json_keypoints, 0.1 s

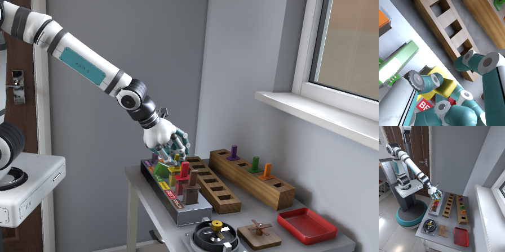R 549 128 135, 52 25 -82, 44 -90 0, 9, tips 0 -11 147, 37 -12 147, 8 10 148, -7 10 147, 20 7 93. Base. Camera 627 -880 559, -5 95 -30, 99 7 8
{"arm": {"points": [486.9, 97.1, 233.2, 543.0, 140.4, 135.3, 555.6, 114.8, 135.4], "thumb": [0.0, -11.2, 147.2], "index": [37.1, -12.2, 146.9], "middle": [7.9, 10.2, 147.5], "ring": [-7.2, 10.5, 147.4], "little": [19.9, 6.5, 93.2]}, "base": [0.0, 0.0, 0.000]}

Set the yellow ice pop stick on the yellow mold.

{"arm": {"points": [483.6, 94.7, 228.8, 543.9, 135.3, 132.9, 552.7, 117.4, 132.9], "thumb": [0.0, -8.2, 146.2], "index": [37.6, -12.4, 147.0], "middle": [6.8, 9.3, 146.5], "ring": [-7.3, 9.4, 146.4], "little": [20.2, 6.4, 94.0]}}
